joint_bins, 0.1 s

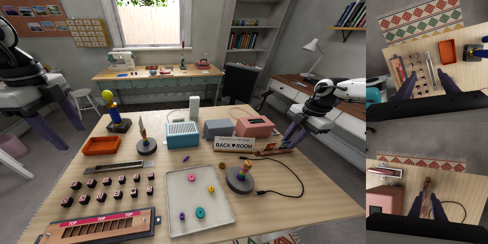R joints -65 143 34 58 -50 70 -100, 574 -419 62, 0 0 -100, -97 -23 0, 26. L joints 138 71 -118 108 -70 102 -46, 384 373 212, 0 0 -100, 99 14 0, 70. Torso joints 211. Base. Head 6 38. Camera 156 9 474, 78 8 -62, 11 -99 0

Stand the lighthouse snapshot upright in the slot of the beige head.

128 128 128 128 128 128 128 0 128 128 128 128 128 128 128 140 128 128 128 128 128 128
